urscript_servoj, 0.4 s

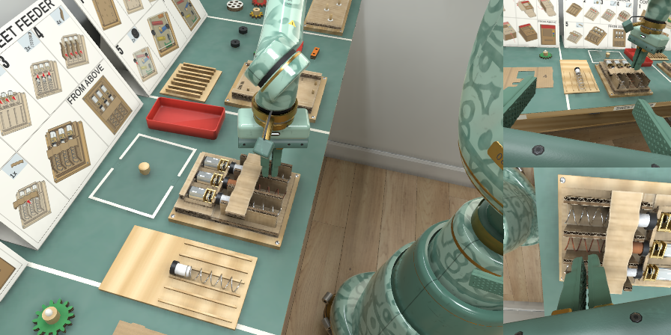R joints 62 45 -88 104 -143 90 -35, 401 -208 908, 0 1 -100, 94 -33 0, 5. L joints -27 35 -1 132 94 -39 127, 334 163 1035, 61 -75 -24, -79 -61 -10, 110. Torso joints 442. Base. Camera 611 238 1459, -24 -62 -75, -94 35 2
servoj([1.0768, 0.7847, -1.5349, 1.8119, -2.5022, 1.5727, -0.6172]) # right
rq_move(244) # right
servoj([-0.4770, 0.6096, -0.0142, 2.2986, 1.6484, -0.6836, 2.2155]) # left
rq_move(0) # left
set_torso([0.442])
set_base([0.000, 0.000, 0.0000])

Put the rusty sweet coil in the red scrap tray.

servoj([1.0607, 0.7603, -1.5451, 1.7711, -2.5074, 1.5561, -0.6267]) # right
rq_move(238) # right
servoj([-0.4760, 0.6100, -0.0145, 2.2973, 1.6507, -0.6839, 2.2140]) # left
